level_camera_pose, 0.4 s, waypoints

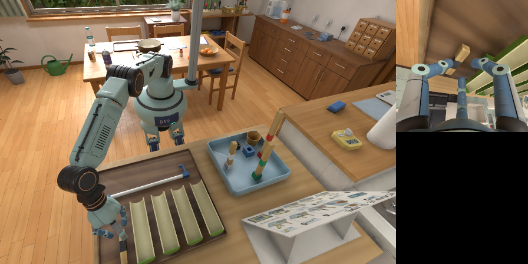R -231 705 236, 26 95 -19, 92 -18 36, 40, tips 0 -28 146, 24 14 147, -25 14 146. Base. Camera 773, 3 70 72, 100 -5 0
R442676309526595481592482536040t500500500i500500500m500500500 B500500500

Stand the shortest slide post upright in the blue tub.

R443687308524595480593483533040m501500500
